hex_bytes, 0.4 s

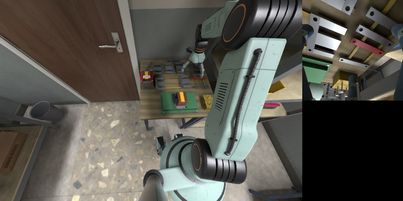R 303 566 502, 12 98 -13, 99 -12 1, 137, tips 0 -76 147, 66 38 147, -67 38 147. Base. Camera 1492, 0 91 42, 100 0 0

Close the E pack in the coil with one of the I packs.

AFD9C18B38996FEB43086800800800800800800800800800800800800
